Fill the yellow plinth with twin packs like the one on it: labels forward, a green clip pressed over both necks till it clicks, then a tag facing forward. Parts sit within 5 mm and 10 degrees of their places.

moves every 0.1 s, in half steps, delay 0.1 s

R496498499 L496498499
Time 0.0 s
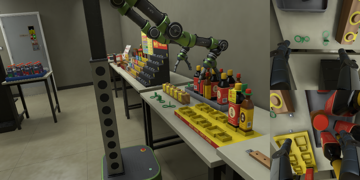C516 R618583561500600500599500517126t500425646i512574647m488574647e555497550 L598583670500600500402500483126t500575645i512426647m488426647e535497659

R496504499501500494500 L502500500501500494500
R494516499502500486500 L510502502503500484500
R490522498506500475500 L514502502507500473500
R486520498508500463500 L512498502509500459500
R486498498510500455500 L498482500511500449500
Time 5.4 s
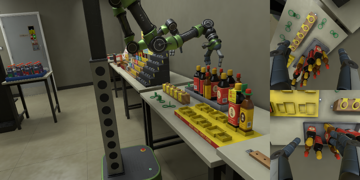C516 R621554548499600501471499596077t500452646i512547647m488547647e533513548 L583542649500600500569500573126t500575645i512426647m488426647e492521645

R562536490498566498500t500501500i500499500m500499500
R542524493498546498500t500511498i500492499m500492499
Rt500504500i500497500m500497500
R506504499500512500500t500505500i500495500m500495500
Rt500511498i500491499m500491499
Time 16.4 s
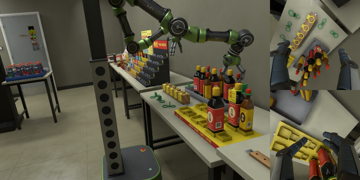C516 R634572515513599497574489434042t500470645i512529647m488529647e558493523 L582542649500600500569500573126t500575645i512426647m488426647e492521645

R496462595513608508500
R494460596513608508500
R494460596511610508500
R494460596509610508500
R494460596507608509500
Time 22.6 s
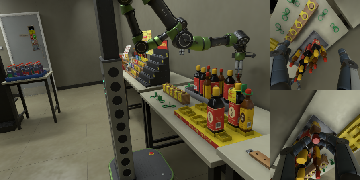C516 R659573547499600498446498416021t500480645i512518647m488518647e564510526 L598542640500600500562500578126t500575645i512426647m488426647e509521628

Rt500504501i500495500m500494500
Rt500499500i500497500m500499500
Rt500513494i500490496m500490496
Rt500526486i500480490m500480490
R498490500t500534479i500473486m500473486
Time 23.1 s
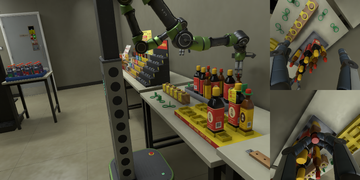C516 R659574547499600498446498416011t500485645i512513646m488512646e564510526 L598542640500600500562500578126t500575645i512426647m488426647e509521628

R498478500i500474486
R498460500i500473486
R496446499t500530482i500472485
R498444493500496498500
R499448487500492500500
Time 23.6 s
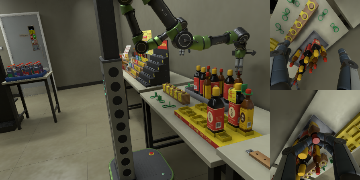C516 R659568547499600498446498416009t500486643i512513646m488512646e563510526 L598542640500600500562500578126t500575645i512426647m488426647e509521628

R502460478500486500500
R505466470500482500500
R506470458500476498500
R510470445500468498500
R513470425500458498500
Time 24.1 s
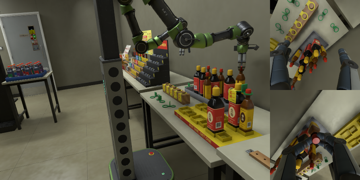C516 R660561542500600498456499410009t500486643i512513646m488512646e565509524 L598542640500600500562500578126t500575645i512426647m488426647e509521628

R515472407500446498500
R520476388499434496500
R522482372498424493500
R525488360496416493500
R525494354492412490500
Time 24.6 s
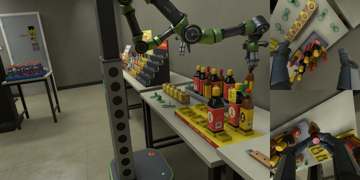C516 R663557521503600498495498400009t500486643i512513646m488512646e573504516 L598542640500600500562500578126t500575645i512426647m488426647e509521628

R525498352490410489500
R521500353487410486500t500529483m500474486
R518500356484408483500
R511500358482408483500
R502498362478408482500
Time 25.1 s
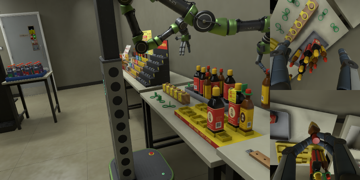C516 R668558491514599495553488416009t500486643i512513646m488512646e585489503 L598542639500600500562500578126t500575645i512426647m488426647e508521628

R493498364475408485500
R478498368476408490500
R467496372476406498500
R451494376478406505500
R437494381481406512500
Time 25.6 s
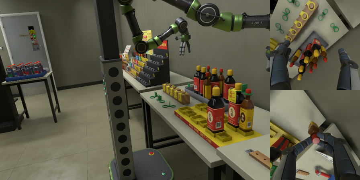C516 R664558464525597493591474466009t500486643i512513646m488512646e587483494 L598542639500600500562500578126t500575645i512426647m488426647e508521628

R421494387482408516500
R407494394483412518500
R394494407485418517500t500529484i500471484
R379494424488428515500
R366492441490438514500
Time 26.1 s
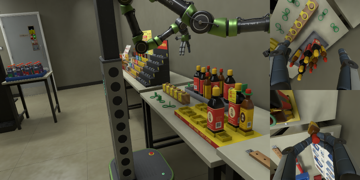C516 R647558442518598496595484527009t500486643i512513646m488512646e579490489 L598542639500600500562500578126t500575645i512426647m488426647e508521628

R356490457490446514500
R350488472494454515500
R347488484497458514500
R348490498499464512500
R353492510501466511500
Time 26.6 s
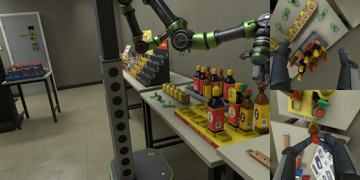C516 R619556436510599498580493559009t500486643i512513646m488512646e558509494 L598542639500600500562500578126t500575645i512426647m488426647e509521628

R367498522504470509500
R382502528506474508500
R404508529507480506500
R423512528505484505500
R445512521503488503500
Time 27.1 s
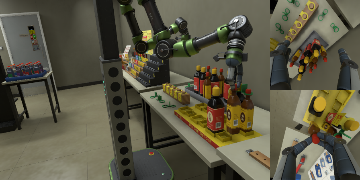C516 R593557441504600503568495574009t500486643i512513646m488512646e537520505 L598542639500600500562500578126t500575645i512426647m488426647e509521628

R464510513
R480506507502496500500
hold
hold
hold
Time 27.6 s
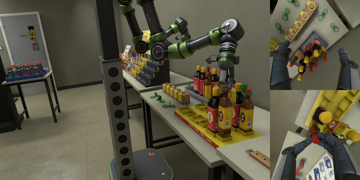C516 R589559443504600504565495576009t500486643i512513646m488512646e533521508 L598542639500600500562500578126t500575645i512426647m488426647e509521628

hold
hold
hold
R497496503
Rt500528485i500470483
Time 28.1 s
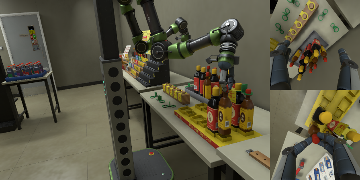C516 R589559443504600504565495576009t500486643i512513646m488512646e533521508 L598542639500600500562500578126t500575645i512426647m488426647e509521628

hold
hold
R497496503
R497498505
R496500507
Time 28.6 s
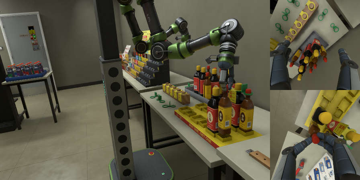C516 R589559443504600504565495576009t500486644i512513646m488512646e533521508 L598542639500600500562500578126t500575645i512426647m488426647e509521628

R496502509
R498502510
R498504510500498500500
R498504508
R497508505
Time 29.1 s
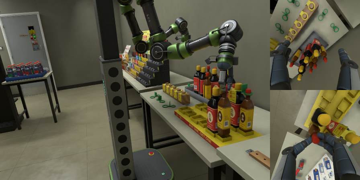C516 R589560445503600504565495576009t500486644i512513646m488512646e532521509 L598542639500600500562500578126t500575645i512426647m488426647e509521628

R497512503
R498516501
R497520495502500499500
R495522488507500498500
R495522488
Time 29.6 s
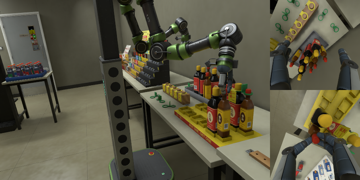C516 R589564445503600505564494576009t500486644i512513646m488512646e532521509 L598542639500600500562500578126t500575645i512426647m488426647e509521628

R496522493
hold
R498506500
hold
hold
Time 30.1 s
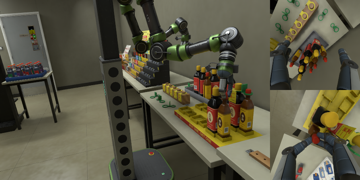C516 R589568443504600507564492576009t500486644i512513646m488512646e532521508 L598542639500600500562500578126t500575645i512426647m488426647e509521628

hold
Rt500515494i500484492m500486494 L504506491500504500500t500492500i500509500m500509500
R498492501t500501500i500499500m500499500 L519514476500510500500t500488500i500512500m500512500
R498482501t500499500i500501500m500501500 L542532449500520500500t500489500i500511500m500511500
R498468501t500498500i500502500m500502500 L563548423500528500500t500489500i500511500m500511500
R498446501497500497500t500497499i500503499m500503499 L583562401500538500500t500489500i500511500m500511500
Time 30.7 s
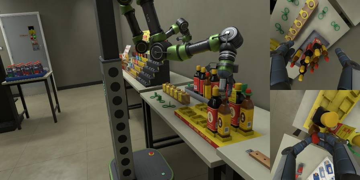C516 R589567443504600507564492576013t500484644i512515647m488513647e532521508 L601544636499600500566500575110t500564646i512437647m488437647e510521628

R497426503491500494500t500492500i500509500m500510500 L593572387499542498500t500489500i500511500m500511500
R495408505481502487500t500488501i500513500m500514500 L595572386499544498500t500489500i500511500m500511500
R495400505472502480500 L587568392499540498500t500489500i500511500m500511500
R494412507472502480500m500507500 L567552414499532498500t500489500i500511500m500511500
R495434505477500484500 L546536440499524498500t500489500i500511500m500511500
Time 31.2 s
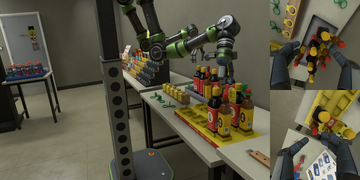C516 R589553443510600499564495576036t500473645i512526647m488526646e530522510 L618557615499600501583500555077t500548646i512454647m488454647e520517622

R495460503486500490500 L525520467t500498500i500501500m500501500
Lt500490498i500508499m500508499
Rt500499500 L503502495t500497500i500504500m500504500
R498498501 Lt500495500i500505500m500505500
Lt500488498i500509499m500509499
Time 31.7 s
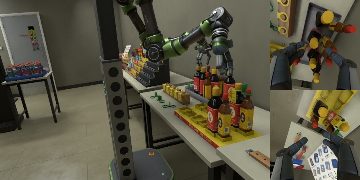C516 R589544444516598488564499577041t500471645i512529647m488529646e527523513 L624562606500600501589500546053t500535645i512465647m488465647e525515619

Lt500475493i500519496m500519496
Lt500502500i500499500m500499500
hold
L497498503i500490502m500490502
hold
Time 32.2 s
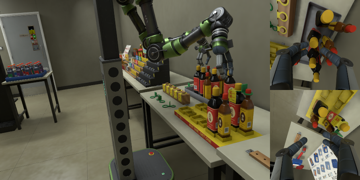C516 R589545444516598488564499577041t500470645i512529647m488529646e527523513 L624562606500600500589500546044t500531645i512469646m488469646e525515619

L497498503
hold
hold
L495510503500498500500t500495500i500505500m500505500
L493524504
L492540506i500505500m500505500
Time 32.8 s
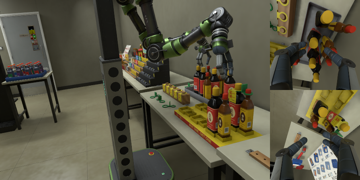C516 R589545444516598488564499577041t500470645i512529647m488529646e527523513 L624563607500600500588500547044t500531645i512470647m488470647e525515620

L493548504500498500500t500495500i500505500m500505500
L495548505i500505500m500505500
L496540501t500496500i500505500m500505500
L498526501t500496500i500505500m500505500
Lt500496500i500505500m500505500
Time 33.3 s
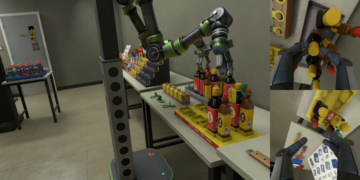C516 R589545444516598488564499577041t500470645i512529647m488529646e527523513 L623571607500600500588500548032t500526645i512476647m488476647e524516620

L498502501t500496500i500505500m500505500
Lt500496501i500505500m500500499
Lt500496501i500505500m500499500
Lt500494498i500505498m500507498
L498490501t500482492i500516494m500519494
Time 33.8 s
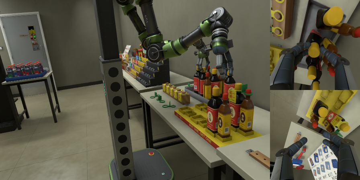C516 R589545444516598488564499577041t500470645i512529647m488529646e527523513 L623572607500600500588500548024t500521646i512481647m488478647e524516620

L498480501t500475486i500522490m500525490
L498460501t500475487m500523491
L498444501498498500500t500473486i500523490m500525490
L490442498499492498500t500471484i500526488m500528488
L481444495497486495500t500468482i500529486m500531486
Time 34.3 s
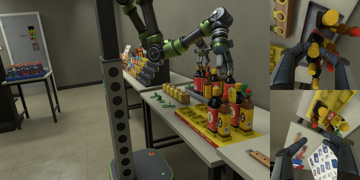C516 R589545444516598488564499577041t500470645i512529647m488529646e527523513 L623567607500600500588500548020t500518644i512482646m488480647e524516620

L473454491497478495500
L465462491496472493500
L453466488494464492500
L442468485492454490500
L424470481489442487500
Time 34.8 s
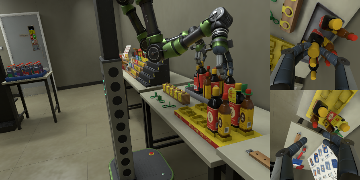C516 R589545444516598488564499577041t500470645i512529647m488529646e527523513 L618560605504600497578498563020t500518644i512483646m488480647e520517620

L410472479486428484500
L399476474480418482500
L394482471474412481500
L393492465466410481500
L397502459459412481500
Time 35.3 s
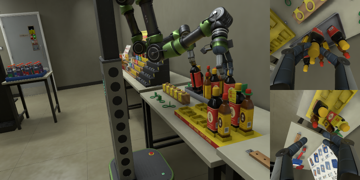C516 R589545444516598488564499577041t500470645i512529647m488529646e527523513 L600556601519598490537502593020t500518644i512483646m488480647e507521621

L405512451453414482500
L414520441446418484500
L427524428441420489500
L439524414436422492500m500532484
L455520408434422500500
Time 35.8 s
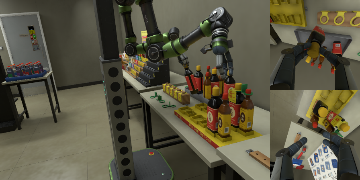C516 R589545444516598488564499577041t500470645i512529647m488529646e527523513 L583559590538589474483534592019t500518644i512482646m488480647e491524627

L464516404434422506500
L475510405436422515500
L480506406441422522500
L487500406445420529500t500470484i500530485
L491494407450420535500
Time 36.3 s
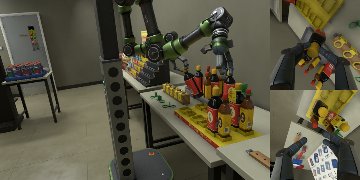C516 R589545444516598488564499577041t500470645i512529647m488529646e528523513 L577562571549580464438560550019t500517643i512482647m488479647e488524628

L493486405454420542500
L495478408461422548500
L496472408468422554500
L496466410477422558500
L495466412489424561500
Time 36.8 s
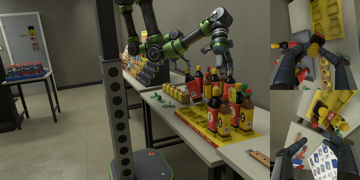C516 R589545444516598488564499577041t500470645i512529647m488529646e527523513 L575560553541586469409541492019t500517643i512482647m488480647e498523621

L491466415498426564500
L486474416511432561500
L477482418519440554500
L471494427524452543500
L468502438523462531500t500471485i500531484m500533483
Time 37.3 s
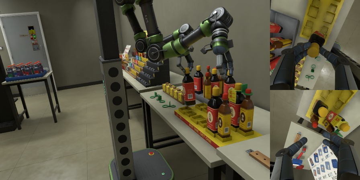C516 R589545444516598488564499577041t500470645i512529647m488529646e527523513 L572556536513599489414506449019t500517643i512482647m488480647e513517607

L471506453520474519500
L479506470514484510500
L486504484507492504500
hold
L496498501500498500500
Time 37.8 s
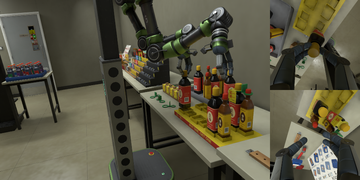C516 R589545444516598488564499577041t500470645i512529647m488529646e527523513 L567558528503600502422504437019t500518644i512483647m488480647e518513599

hold
hold
hold
hold
L499496504500502500500
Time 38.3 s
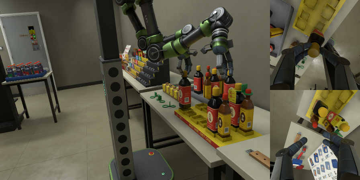C516 R589545444516598488564499577041t500470645i512529647m488529646e527523513 L567558528503600502423503437019t500518644i512483647m488480647e518513599

L502498507
L504500507500504500500
L504502507500504500500
L504502507500504500500
L503504505
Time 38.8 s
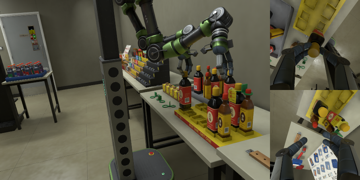C516 R589545444516598488564499577041t500470645i512529647m488529646e527523513 L568559529503600502421503438019t500518644i512483647m488480647e518513599

L501506504500502500500
L499510504
L498514501
L493518496503500497500
L488520489505500495500
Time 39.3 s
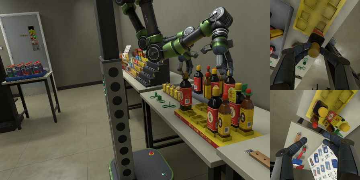C516 R589545444516598488564499577041t500470645i512529647m488529646e527523513 L569562530502600502421503439019t500518644i512483647m488480647e519513599

L486522488505500495500
L487520493
L492512498
L496506501500500498500
hold
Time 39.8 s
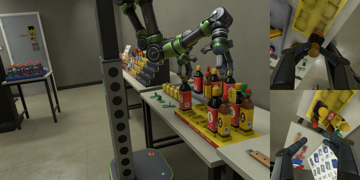C516 R589545443516598488564499577041t500470645i512529647m488529646e527523513 L567566528505600505421507439019t500518644i512483646m488480647e518513598

hold
hold
R484498496500504500500 Lt500484494i500516494m500517493
R470498488500508500500 L498496501t500500501i500501500m500501500
R438498476500518500500 L498484501t500501500i500499500m500499500
R408498462500526500500 L497470503t500502500i500497500m500497500
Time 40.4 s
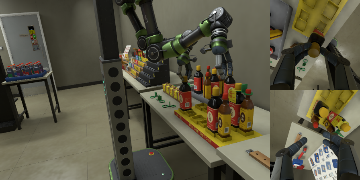C516 R587545443516598488566499576041t500470645i512529647m488529646e527523513 L567566528505600505421507439021t500520644i512482647m488480647e518513598

R377498448500536502500 L500450506t500502499i500496499m500497499
R359498439501542502500 L507436512500498500500t500507500i500490500m500492500
R347498436501546502500 L528440530498496500500t500509500i500491500m500493500
R343498435500548502500 L553454553498492501500t500507501
R344498433498548501500 L582478583496486501500t500503501
